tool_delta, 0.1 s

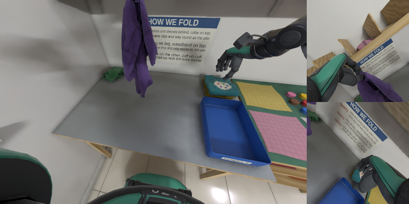R 288 251 374, 0 100 10, -7 -10 99, 40, tips 15 19 124, 21 74 125, 4 74 125, -13 75 122, -28 76 109. L -57 10 431, 17 84 51, -24 54 -81, 0, tips 16 -34 125, 22 -48 125, 8 -48 126, -13 -47 122, -28 -49 109. Base. Head 9 43. Camera 529, -1 76 65, 100 2 0

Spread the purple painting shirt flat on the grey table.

R500500500500500500501t500500500m500499500r500500500l500499500 L491501497500499498500t503464484i497517491m498510495r500500500l500500500 B500500500 E499500
